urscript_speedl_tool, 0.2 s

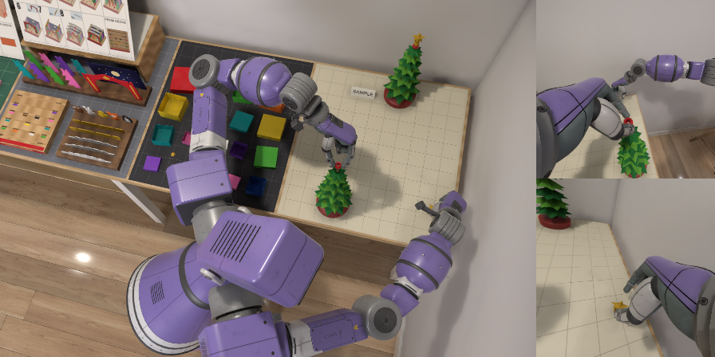R 390 1379 438, -18 96 21, 76 0 65, 21, tips 15 22 124, 15 72 125, 6 44 74, -10 40 66. L 90 1130 479, -4 89 -45, -100 0 8, 4, tips 16 -33 125, 16 -61 126, 6 -44 68, -10 -42 61. Base. Camera 1437, -7 93 36, 100 8 0

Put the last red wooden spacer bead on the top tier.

speedl(in_tool([0.000, 0.000, 0.000, 0.00, 0.00, 0.00]), a=5) # right
rq_move(199) # right
set_thumb([0.000, 0.000, 0.000]) # right
set_index([0.000, 0.000, 0.000]) # right
set_middle([0.000, 0.000, 0.000]) # right
set_ring([0.000, 0.000, 0.000]) # right
speedl(in_tool([-0.035, -0.001, 0.067, 0.00, 0.00, 0.00]), a=5) # left
rq_move(255) # left
set_thumb([0.000, 0.000, 0.000]) # left
set_index([0.000, 0.000, 0.000]) # left
set_middle([0.000, 0.000, 0.000]) # left
set_ring([0.000, 0.000, 0.000]) # left
set_base([0.000, 0.000, 0.00])
